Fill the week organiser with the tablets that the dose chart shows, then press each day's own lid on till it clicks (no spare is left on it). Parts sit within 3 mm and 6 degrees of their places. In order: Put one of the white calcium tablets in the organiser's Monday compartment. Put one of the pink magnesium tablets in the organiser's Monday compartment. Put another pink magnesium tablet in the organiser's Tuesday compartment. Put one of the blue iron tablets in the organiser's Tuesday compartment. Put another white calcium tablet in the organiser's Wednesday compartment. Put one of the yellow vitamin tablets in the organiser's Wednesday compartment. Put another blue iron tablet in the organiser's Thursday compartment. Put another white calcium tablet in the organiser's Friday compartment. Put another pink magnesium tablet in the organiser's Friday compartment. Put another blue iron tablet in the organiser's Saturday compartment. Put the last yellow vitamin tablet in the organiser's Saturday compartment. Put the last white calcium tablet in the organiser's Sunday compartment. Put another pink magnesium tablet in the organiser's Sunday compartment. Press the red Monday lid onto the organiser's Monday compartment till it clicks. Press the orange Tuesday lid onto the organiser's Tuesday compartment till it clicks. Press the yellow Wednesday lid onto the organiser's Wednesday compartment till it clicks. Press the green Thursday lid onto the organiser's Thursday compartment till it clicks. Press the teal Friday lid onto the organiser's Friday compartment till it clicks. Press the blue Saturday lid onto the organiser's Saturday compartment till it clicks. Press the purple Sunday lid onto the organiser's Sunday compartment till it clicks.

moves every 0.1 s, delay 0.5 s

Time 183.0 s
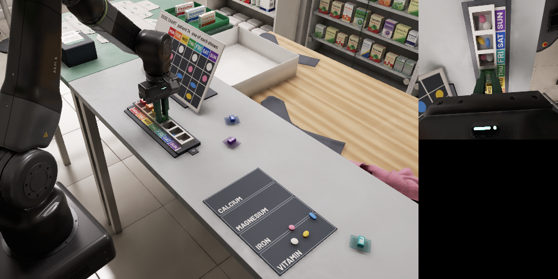C540 R464674487500600500422500438012e427543442

R499508498
R499502498499500500513
R499500498
hold
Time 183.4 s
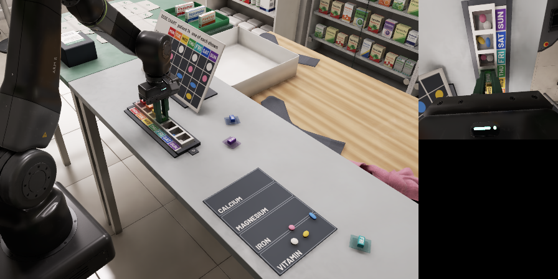C540 R464675487500600501422501438012e427543443

hold
R500499499
R500491498
R503482496
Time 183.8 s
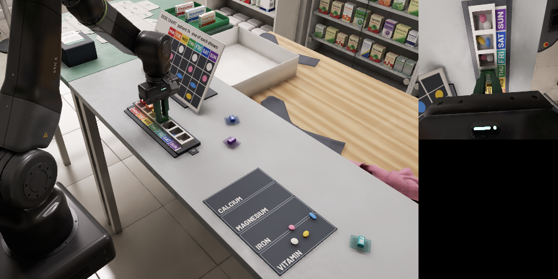C540 R464675487500600500422500438019e427543442

R515481485501497500500
R528486474501493500500
R536493466500488500500
R539497463499483500500
R540499463500479500500
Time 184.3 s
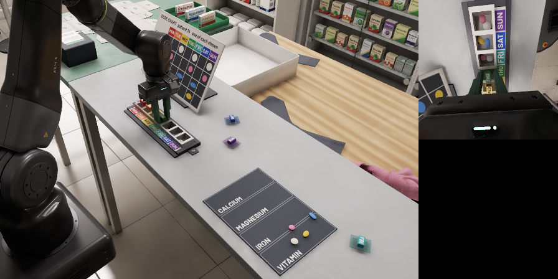C540 R464672486500600500422500438025e426542440

R540500463500477500500
R539500462500477500500
R539500463500477499500
R539499463500477499500
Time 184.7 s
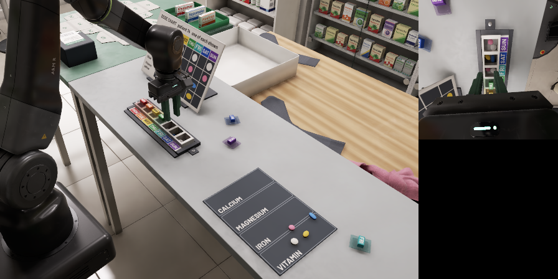C540 R478667473500600500434500425025e432539432

R539500463499476499500
R539500463499476499500
R539499463500477500500
R539499463500477500500
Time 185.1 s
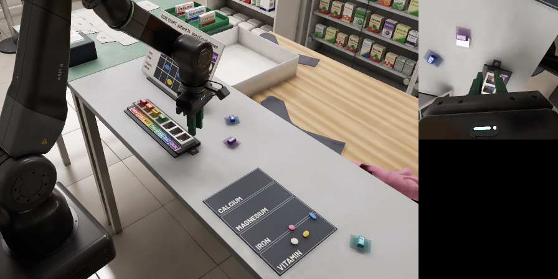C540 R496667457499600501462501407025e442540426

R539500463500477499500
R539500464500477499500
R539499464499477500500
R539499464499477500500
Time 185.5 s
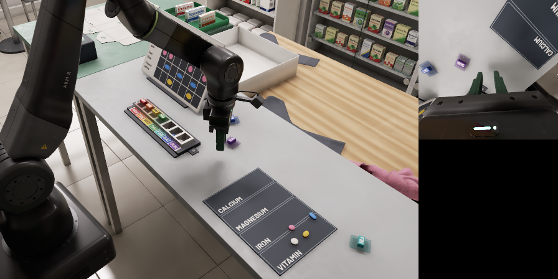C540 R511667444500600500492500400025e452543420

R539499463500477499500
R538499463500477499500
R538500464500477499500
R539500464500477499500
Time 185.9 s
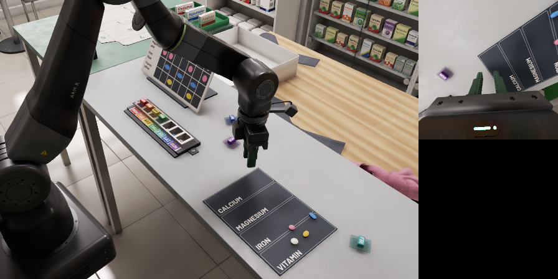C540 R529668428499600501526501403025e463547414

R539499464500477499500
R538499464499477500500
R538499464499477500500
R539499464500479499500
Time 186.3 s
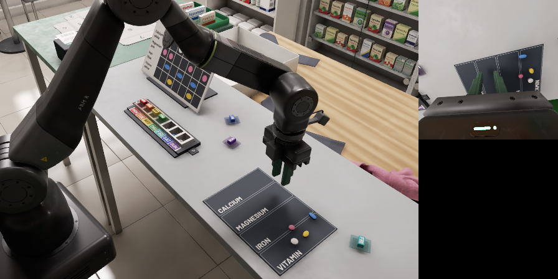C540 R546667412499600500557501418025e474554407

R538500464500482499500
R534503468500488499500
R527506474500494499500
R515504485
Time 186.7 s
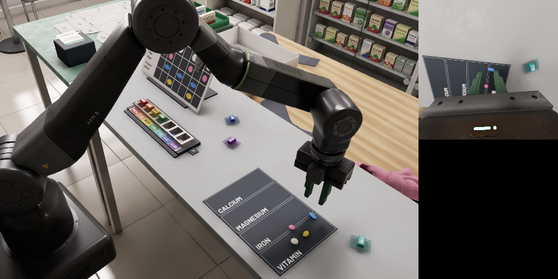C540 R563668397499600500582501442025e485564400

R504501495
hold
hold
hold
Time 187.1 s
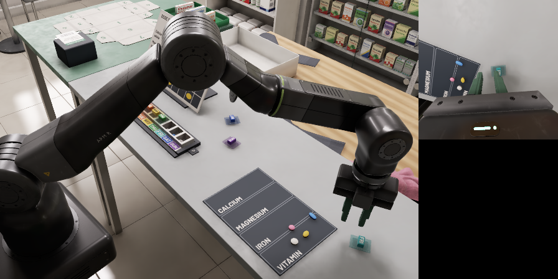C540 R579669382500600500593501462025e495577393

hold
R498499501
hold
hold
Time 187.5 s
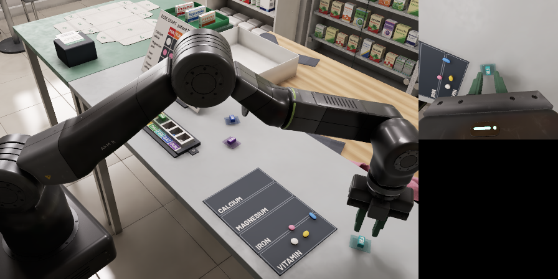C540 R582670380500600500593500463025e496578392

R499499501
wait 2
R498508498
R497517497500499500500
R498520497
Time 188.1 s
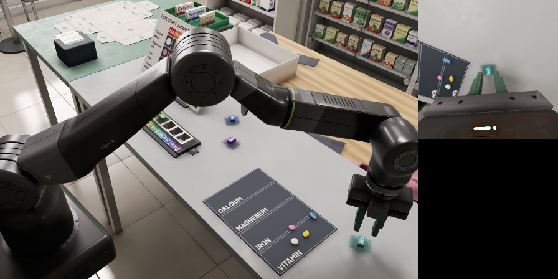C540 R582670380500600500593500463025e496578392

R499516499
R499511500
R498506500
R498502500
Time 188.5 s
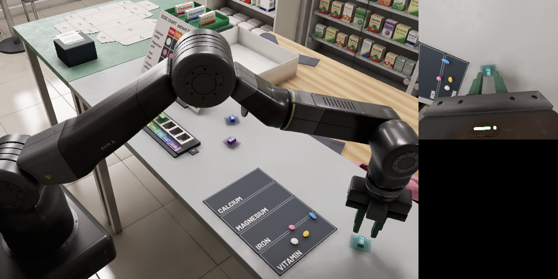C540 R582674379500600500593500463025e497579392

hold
R499499500
R499499500500500500475
hold
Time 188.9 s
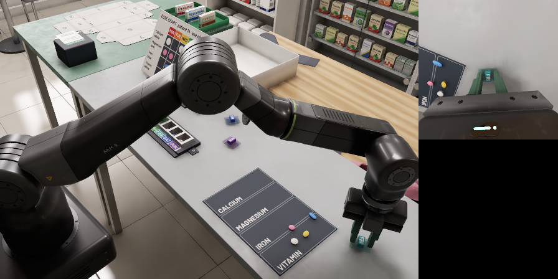C540 R582679379500600500593500464025e498582392

R499499500
hold
hold
hold
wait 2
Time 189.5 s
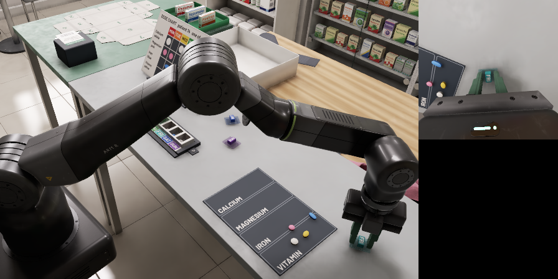C540 R582680379500600500593500464012e498582392

R499489500
R497478502
R490467508500498500500
R480464516500496500500
R469472526500493500500
R461486534500490500500
R458496538500489500500
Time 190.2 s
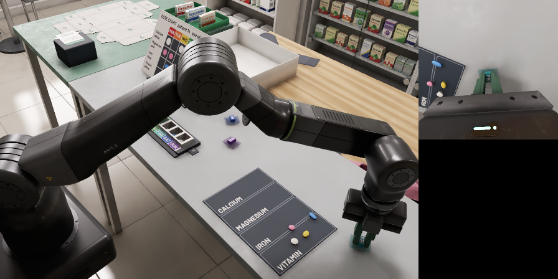C540 R582677379500600500593500464012e497580392

R457499538500488501500
R457499537500488501500
R457499537500488500500
R457498537500488500500
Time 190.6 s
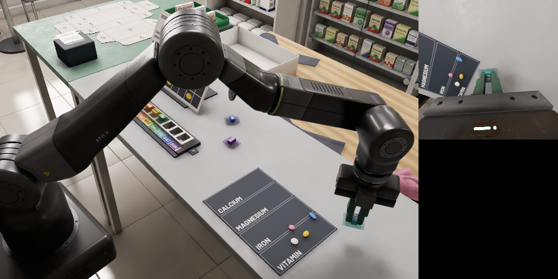C540 R572665388500600500596500471012e486565397

R458499538500488500500
R458499538500488500500
R457499537501488500500
R457498537501488501500
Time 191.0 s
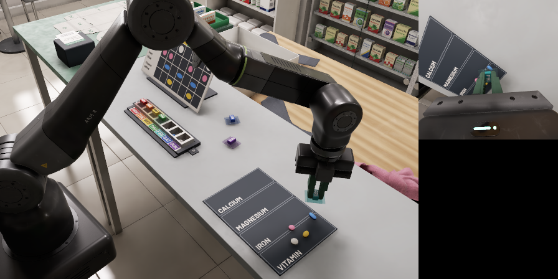C540 R554665404500600500599500489012e474554405

R457499537500488501500
R457500538500489500500
R457499538500489500500
R458498537501488500500
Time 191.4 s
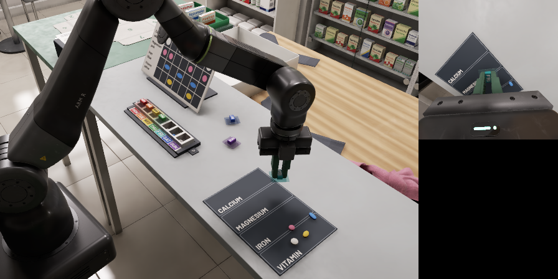C540 R536664420500600500600500507012e463546412

R458499537501488500500
R458499537500488500500
R458500537500488501500
R458499537501488501500
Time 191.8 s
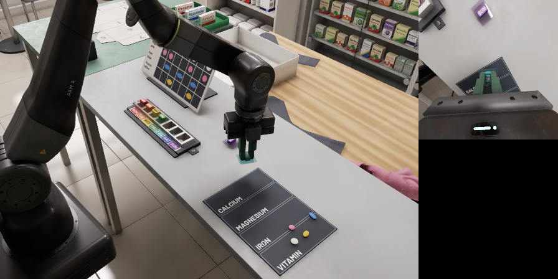C540 R518664436500600500597500524012e451542418

R457499537501488500500
R457499537500489500500
R458500537500489501500
R461506535501491501500
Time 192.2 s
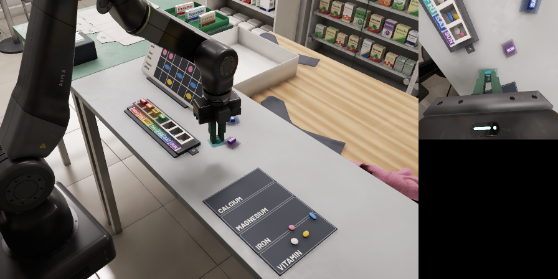C540 R499664453500600499591500541012e441539424

R465512531501495500500
R477516519500498500500
R490517507
R499511501
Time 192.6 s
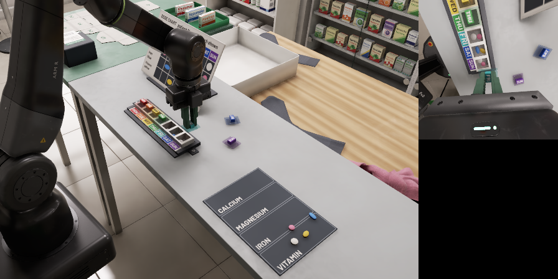C540 R481664469500600499583500556012e431538430

hold
hold
hold
hold
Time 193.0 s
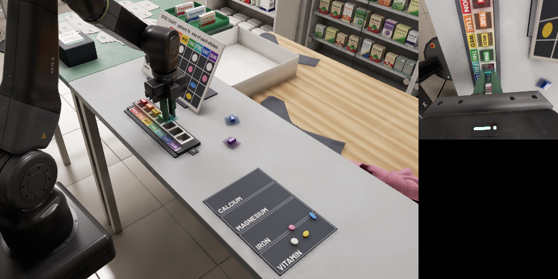C540 R469670480500600499578500562012e428541437

hold
R500499498
hold
hold
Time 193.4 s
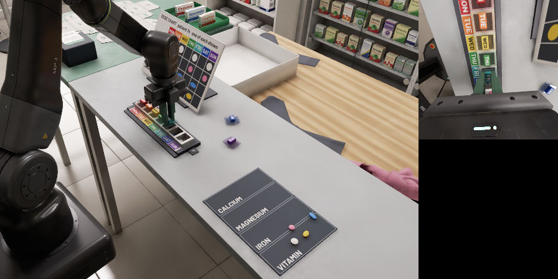C540 R469672480500600500578500562012e429541438

R500500499
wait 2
R500501500
R500504500
R500505500
R499505499
R499507499
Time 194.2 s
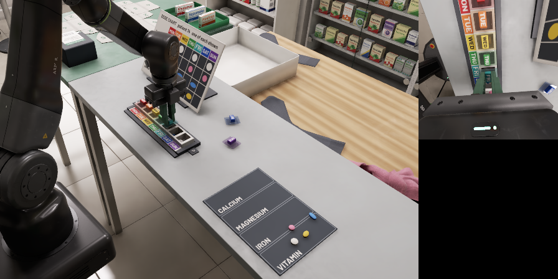C540 R469672480500600500578500562012e429541438

R499509499
R500512499
R500515499
R499515498
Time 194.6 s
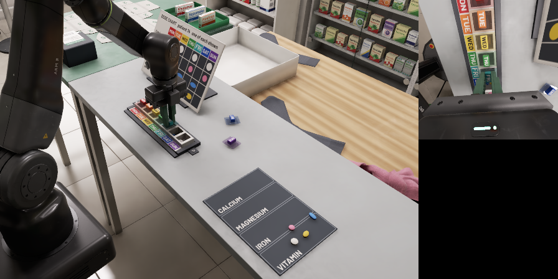C540 R469674480500600500578500562012e430542439

hold
hold
R499508498
R499502498500500501513
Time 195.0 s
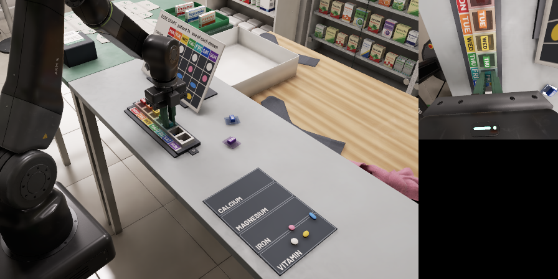C540 R469675480500600500578500562012e430543440

R499501498
hold
hold
R499501498
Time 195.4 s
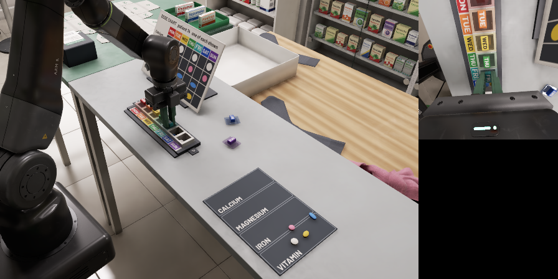C540 R469675480500600500578499562012e430543440

hold
R499499498
R499492498
R503484500
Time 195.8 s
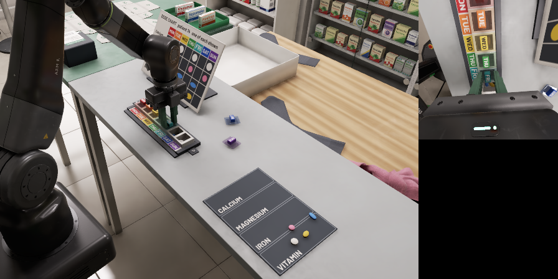C540 R469675480500600501578500562024e430542439

R516482504500504500500
R531485508500509500500
R542492511500513500500
R547497512500515500500
R548500512500515500500
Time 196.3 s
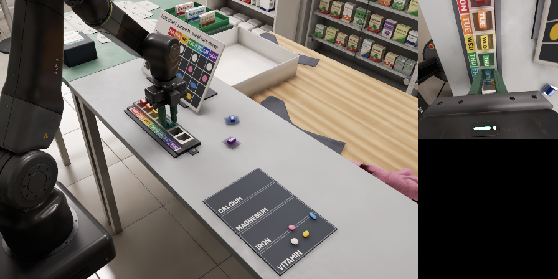C540 R470671480500600500578500562025e429541437

R548500513500515499500
R548500513500516499500
R547500512500515500500
R542503511500512500500
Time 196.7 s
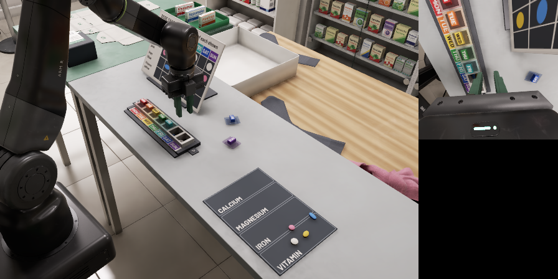C540 R486667485499600500588500548025e437545439

R534506509500508499500
R519505504500504499500
hold
hold
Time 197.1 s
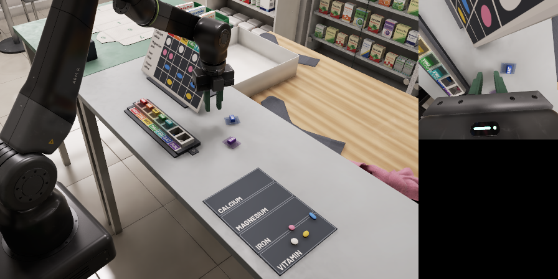C540 R507668491499600500596501526025e449553444

hold
hold
hold
R499500500
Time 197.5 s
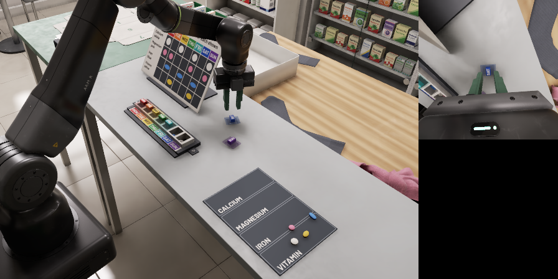C540 R517670493500600500598500519025e455559447

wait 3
R500509497
R500518495
R500520495
R500516498
R499511499
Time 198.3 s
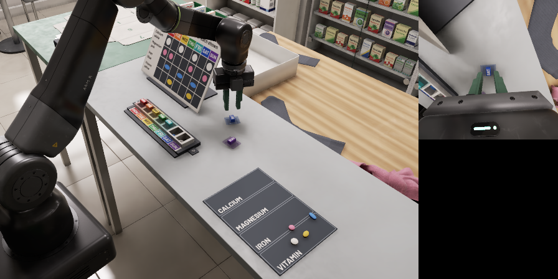C540 R516670493500600500598500519025e455559447

R499507499
hold
hold
R500499500500500500475
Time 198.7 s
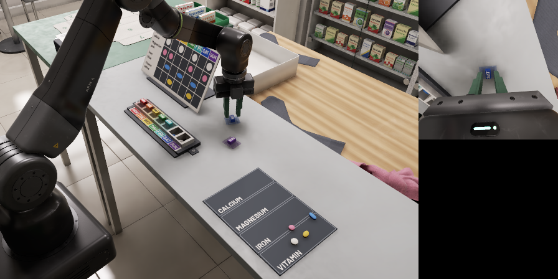C540 R517677492500600500598500519025e457562449

R500500500
hold
hold
hold
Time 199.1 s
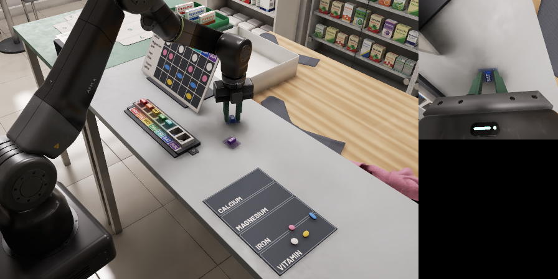C540 R516679492500600500598500519025e457563450

hold
hold
hold
R499490499501501500500
